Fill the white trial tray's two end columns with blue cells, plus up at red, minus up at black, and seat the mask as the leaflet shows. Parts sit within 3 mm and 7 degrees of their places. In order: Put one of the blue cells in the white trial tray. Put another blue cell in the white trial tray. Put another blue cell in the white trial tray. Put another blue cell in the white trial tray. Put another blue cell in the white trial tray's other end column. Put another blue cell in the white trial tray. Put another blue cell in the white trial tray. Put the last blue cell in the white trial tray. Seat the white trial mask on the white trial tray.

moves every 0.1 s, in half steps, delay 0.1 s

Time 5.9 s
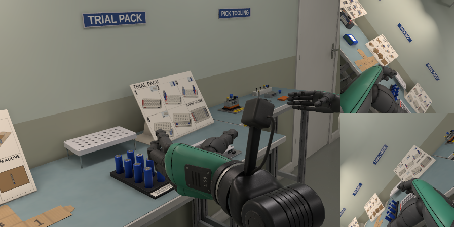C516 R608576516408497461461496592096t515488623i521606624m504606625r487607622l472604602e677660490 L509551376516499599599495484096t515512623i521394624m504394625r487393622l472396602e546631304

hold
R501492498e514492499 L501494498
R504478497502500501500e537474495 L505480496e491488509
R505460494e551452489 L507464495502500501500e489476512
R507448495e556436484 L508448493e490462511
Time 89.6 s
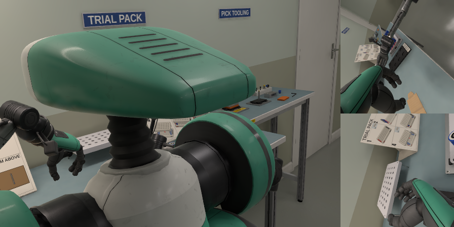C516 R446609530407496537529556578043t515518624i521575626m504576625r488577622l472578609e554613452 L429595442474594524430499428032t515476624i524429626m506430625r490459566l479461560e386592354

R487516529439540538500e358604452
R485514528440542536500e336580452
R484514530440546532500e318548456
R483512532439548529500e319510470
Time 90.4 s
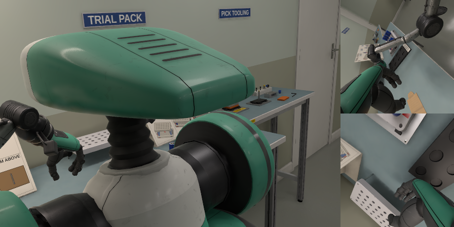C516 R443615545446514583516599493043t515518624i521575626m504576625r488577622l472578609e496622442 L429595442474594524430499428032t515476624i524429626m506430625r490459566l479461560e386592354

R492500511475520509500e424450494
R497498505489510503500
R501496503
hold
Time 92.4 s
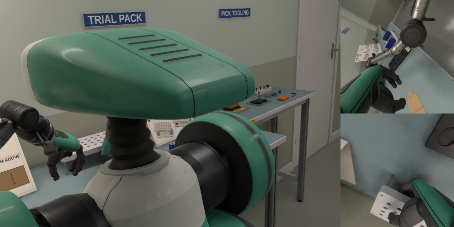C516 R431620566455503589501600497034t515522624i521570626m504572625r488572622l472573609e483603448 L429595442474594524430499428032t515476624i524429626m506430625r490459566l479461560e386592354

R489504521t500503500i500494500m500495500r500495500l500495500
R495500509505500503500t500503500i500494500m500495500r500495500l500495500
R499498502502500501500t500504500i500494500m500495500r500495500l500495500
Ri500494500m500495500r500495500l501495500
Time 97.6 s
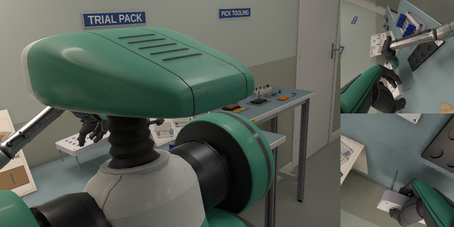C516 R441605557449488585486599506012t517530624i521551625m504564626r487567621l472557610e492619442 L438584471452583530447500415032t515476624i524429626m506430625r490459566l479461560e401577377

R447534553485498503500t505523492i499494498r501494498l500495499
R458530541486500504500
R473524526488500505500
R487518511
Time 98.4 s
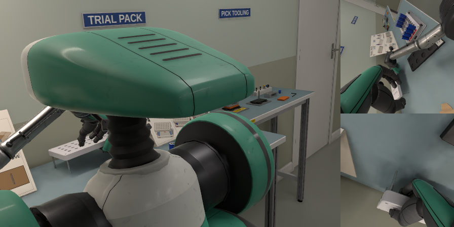C516 R431618567448494585486599498012t518530624i521551625m504564626r488566621l472557610e489608450 L438584471452583530447500415032t515476624i524429626m506430625r490459566l479461560e401577377

R500514496
R500508496
R499504497
Rt502523492
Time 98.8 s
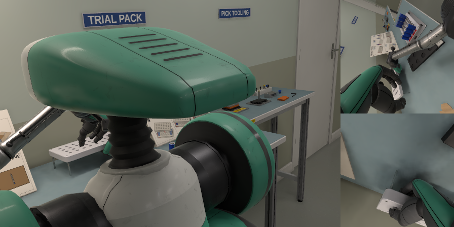C516 R431620567448493585485599499012t518530624i521551625m504563626r488566621l473555609e490609450 L439584471452583530447500415032t515476624i524429626m506430625r490459566l479461560e401577377

hold
hold
R500496500495500504500
hold
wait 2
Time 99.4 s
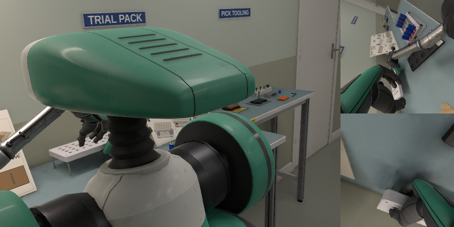C516 R431619567449493585484599499012t517530624i521551625m504564626r488566621l473556609e490609450 L438584471452583530447500415032t515476624i524429626m506430625r490459566l479461560e401577377

R501496498497500505500t501523491i499496498m500489495
hold
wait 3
R501494498497500505500
hold
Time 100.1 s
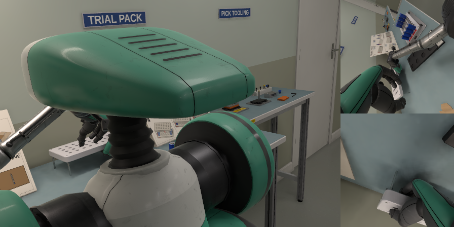C516 R432620567449492585483599499012t517530624i520551625m503563625r488566621l472556609e490609449 L438584471452583530447500415032t515476624i524429626m506430625r490459566l479461560e401577377

hold
R501494498496500503500
R499498497499500497500t500514496i500498499m501493497r500497499l501497499
R497500496499500493500t500502500i500499500m500499500r500499500l500499500
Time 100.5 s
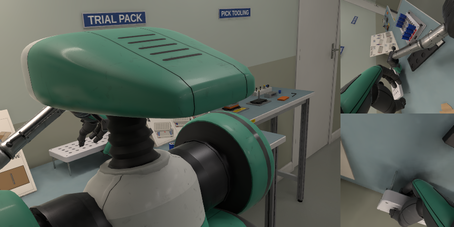C516 R432620567449492585484599499013t517530624i520551625m504564625r488566621l472556609e490610449 L438584471452583530447500415032t515476624i524429626m506430625r490459566l479461560e401577377

R497502496t500499500i500501500m500501500r500501500l500501500
R497500496496500498500t499498500i500501500m500502500r500502500l500502500
Rt499498500i500502500m500502500r500503500l500502500
Rt500498500i500503500m500502500r500503500l500502500
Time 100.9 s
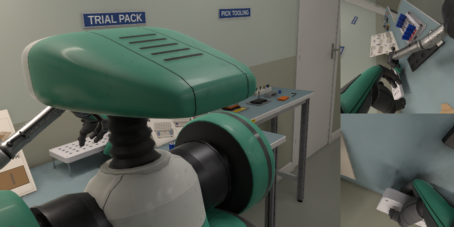C516 R431620567448493585487599500017t517527624i520553625m504566626r488568621l473557609e490609449 L439584471452583530447500415032t515476624i524429626m506430625r490459566l479461560e401577377

R498500499t499493500i500511500m500506500r500507500l501507500
Rt499489500i500516501m500511500r500512500l499518500
Rt499490500i500523500m500511500r500512501l499516500
Rt499495500i500515500m500506500r500506500l500511500
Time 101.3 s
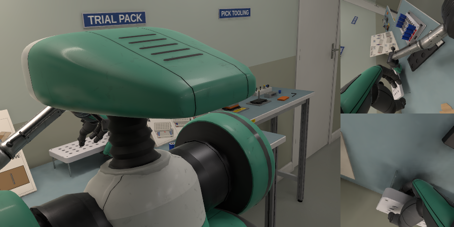C516 R431620567448493585487599499040t516518624i520570626m504576626r488579621l472573610e490609449 L439584471452583530447500415032t515476624i524429626m506430625r490459566l479461560e401577377

Ri501507500m500501500r500501500l500507500
Rr500497500
Rr500497500
R499500497498500499500
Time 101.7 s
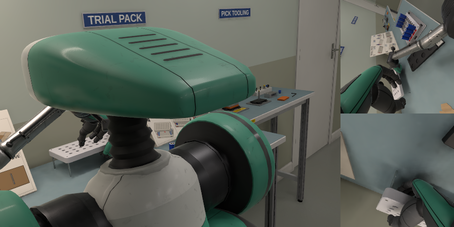C516 R431620567448493585487599499046t515516624i521577625m504577626r488579621l473580610e490609449 L439584471452583530447500415032t515476624i524429626m506430625r490459566l479461560e401577377

R500500496497500496500
R502500496498500495500
R502498496499500493500
R504498497497500492500
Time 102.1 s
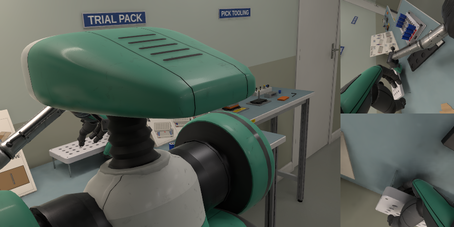C516 R431620566447495584490599500046t515516624i521577625m504577626r488578621l472580610e490610449 L438584471452583530447500415032t515476624i524429626m506430625r490459566l479461560e401577377

R505496496498500490500
R504496497498500490500
R502498496498500490500
R504500497498500490500
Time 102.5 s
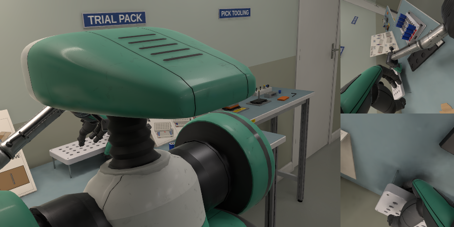C516 R432620566446498584496600499046t515516624i521577625m504577626r488578621l472580610e490609450 L439584471452583530447500415032t515476624i524429626m506430625r490459566l479461560e401577377

R505500491499500493500
R506500476498500495500
R500500462
R491500452
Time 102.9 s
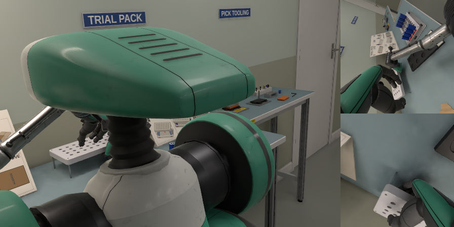C516 R433620562446501584500600499046t515516624i521577625m504577626r488578621l472580610e489612447 L439584471452583530447500415032t515476624i524429626m506430625r490459566l479461560e401577377

R481498450
R468500449
R459500453
R460500461e472504467
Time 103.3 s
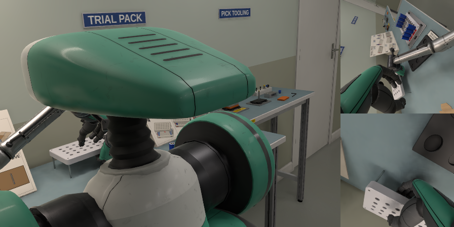C516 R427620552446501584500600498046t515516624i521577625m504577626r488578621l472580610e486617440 L439584471452583530447500415032t515476624i524429626m506430625r490459566l479461560e401577377

R470498471e474500473
R483498484e484500483
Re494500495
hold
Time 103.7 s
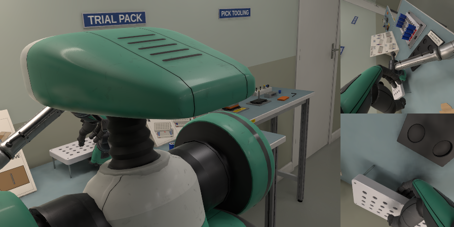C516 R423620548446501584500600499046t515516624i521577625m504577626r488578621l472580610e483617436 L438584471452583530447500415032t515476624i524429626m506430625r490459566l479461560e401578377

hold
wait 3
R499500502
hold
hold
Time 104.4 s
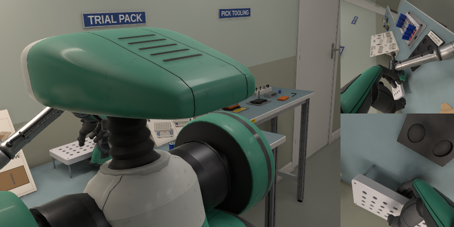C516 R423620548446501584500600499046t515516624i521577625m504577626r488578621l472580610e483617436 L439584471452583530447500415032t515476624i524429626m506430625r490459566l479461560e401578377

hold
R497500505504498502500t500505500i500495500m500495500r500496500l500498500
R492500511507498504500m500494500r500495500l500497500
R490500515507500504500t500505500i500495500m500494500r500495500
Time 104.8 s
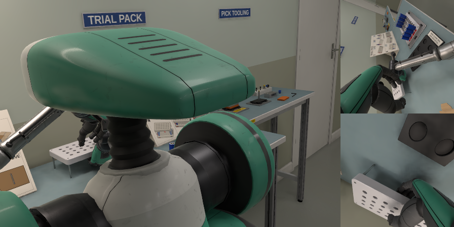C516 R422620549446499584499600501039t515520624i521573625m504573626r488575621l472578610e483617437 L439584471452583530447500415032t515476624i524429626m506430625r490459566l479461560e401578377

R491500513507500504500t500504500i500495500m500494500r500495500l500497500
Rt500504500i500495500m500494500r500495500l500497500
R499500502t500504500i500494500m500494500r500496500l500497500
Rt500504500i500494500m500494500r500496500l500496500
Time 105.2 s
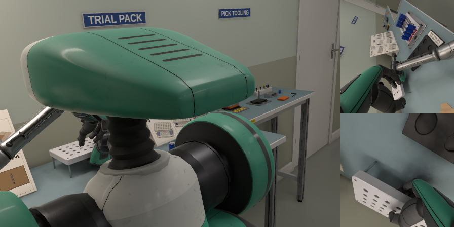C516 R421620551446495584497600504027t515524624i521567626m504566626r488569621l472574610e483616437 L439584471452583530447500415032t515476624i524429626m506430625r490459566l479461560e401578377

Rt500504500i500494500m500494500r500496500
Rt500504500i500494500m500494500r500496500l500496500
Rt500505500i500499500m500494500r500496500l500495500
Rt500505500m500494500r500496500l500495500
